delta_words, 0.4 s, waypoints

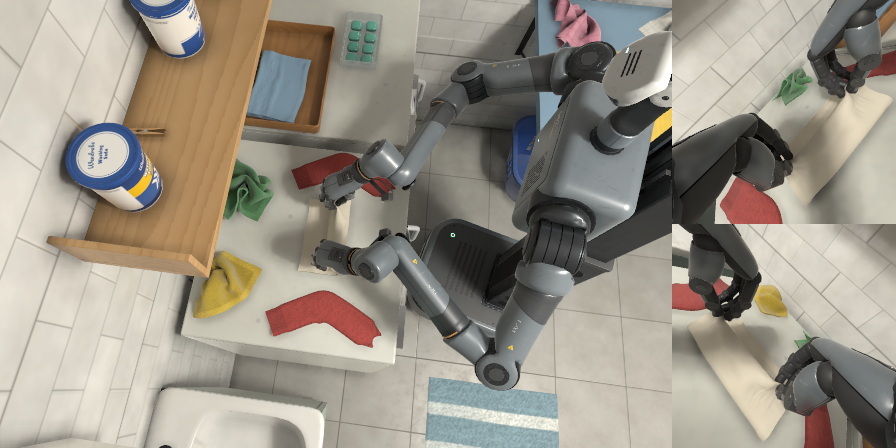R 1 1173 477, -6 100 -2, -98 -6 -21, 0, tips 18 45 120, 25 60 124, 6 58 124, -13 54 121. L -16 1171 317, -7 100 2, 92 7 -39, 0, tips 18 -44 121, 25 -60 124, 6 -58 124, -13 -53 121. Base. Camera 2095, 0 94 33, 100 0 0

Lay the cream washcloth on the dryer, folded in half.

R left 20 down 9 away 2 tipright 1t502520490i499484494m500493497r500501500 L left 19 down 9 tipnear 1 tipright 1t502480490i499516494m500509496r500499500 B500500500
